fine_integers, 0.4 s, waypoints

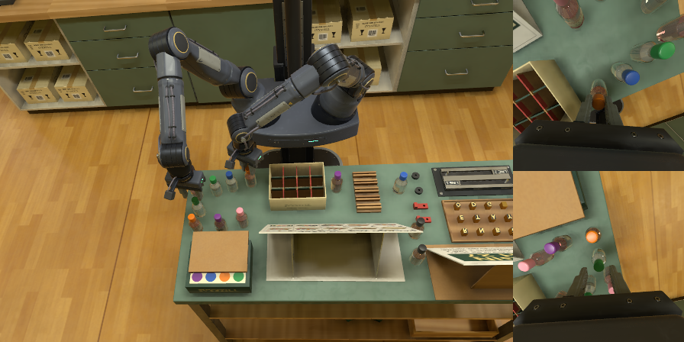R 460 -346 131, 0 0 -100, -19 -98 0, 40. L 342 -171 95, 0 0 -100, -52 -86 0, 23. Base. Camera 1120 -7 1255, -55 -10 -83, -2 99 -10
45966,-34558,13122,31259,-3012,43,4035,34180,-17090,9456,-30243,8455,33,2267,0,0,0

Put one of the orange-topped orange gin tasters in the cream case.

45969,-34551,13124,31258,-3012,41,4035,34240,-17080,10230,-30255,8459,9,0,-1,-1,0
